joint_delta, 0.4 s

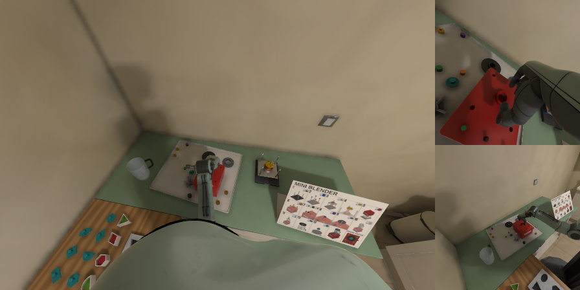R joints 23 4 105 -15 -75 23, 549 -233 137, 0 0 -100, 69 -73 0, 29, tips 22 23 129, 22 89 130, 8 53 89, -13 48 80. Torso joints 826. Base. Head -29 49. Camera 98 -37 953, 57 -31 -76, -48 -88 0

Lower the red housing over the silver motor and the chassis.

R501494464499539516499t500500500i500500500m500500500r500500500 B500500500
